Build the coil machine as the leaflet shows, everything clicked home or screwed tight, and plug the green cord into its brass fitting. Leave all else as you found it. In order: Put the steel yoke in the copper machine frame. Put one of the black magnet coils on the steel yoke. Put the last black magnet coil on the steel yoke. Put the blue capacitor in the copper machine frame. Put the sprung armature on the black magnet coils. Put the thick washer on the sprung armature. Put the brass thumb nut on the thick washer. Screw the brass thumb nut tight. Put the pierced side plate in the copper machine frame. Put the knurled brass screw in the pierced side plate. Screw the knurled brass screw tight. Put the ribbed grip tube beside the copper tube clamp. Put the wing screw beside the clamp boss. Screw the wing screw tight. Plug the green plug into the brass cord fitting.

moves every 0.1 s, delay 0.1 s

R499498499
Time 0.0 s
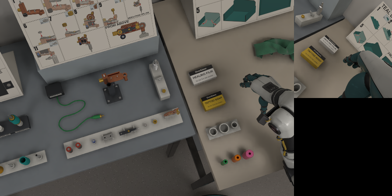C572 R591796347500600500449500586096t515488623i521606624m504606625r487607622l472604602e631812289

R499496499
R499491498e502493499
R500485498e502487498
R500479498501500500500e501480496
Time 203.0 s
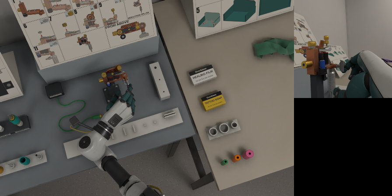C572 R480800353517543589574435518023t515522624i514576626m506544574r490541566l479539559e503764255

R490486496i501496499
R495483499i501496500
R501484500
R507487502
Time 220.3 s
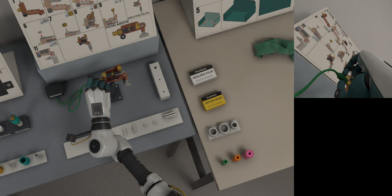C572 R459788358498545589486411544006t519531607i518560608m507545563r490543556l478541551e521770253

R498491483t498495500i499507500m500499506r500497504l500499503
R499485474t498490500i499512500m500500506r500498506l501498506
R500479468m500500506l500499503
R502473462i499506500m500500505
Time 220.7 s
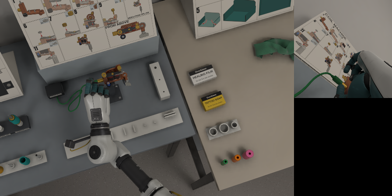C572 R458784349498545589486412545023t517521607i517573608m507544570r490540562l478540556e524774245

R503470461500500500500m500500504r500500502l500500502
R503470463t499500500r500500502
R502473469r500500502
R502479476r500500502l501500502
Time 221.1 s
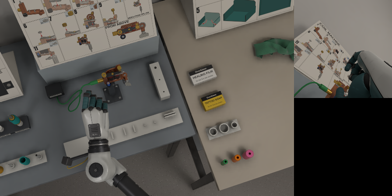C572 R459773335498546589485412545025t516519607i516575608m507544574r490540564l478540558e528777233

R501485483
R500491491
hold
hold
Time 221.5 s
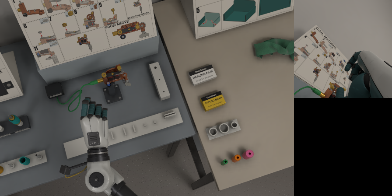C572 R460769331498546589486412545025t516519607i516575608m507544574r490540566l479540559e528778229

hold
hold
hold
R499499499
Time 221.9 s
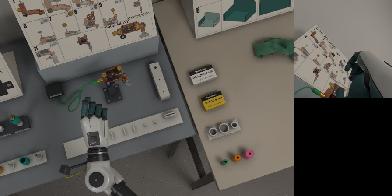C572 R460769331498545589486412545025t516519607i516575608m507544574r490540566l479540559e528778229

hold
hold
hold
hold
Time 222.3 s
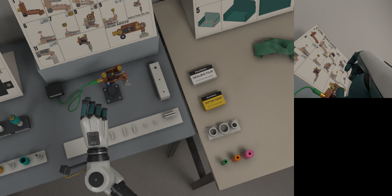C572 R460769331498545589486412545025t516519607i516575608m507544574r490540566l479540559e528778229

done
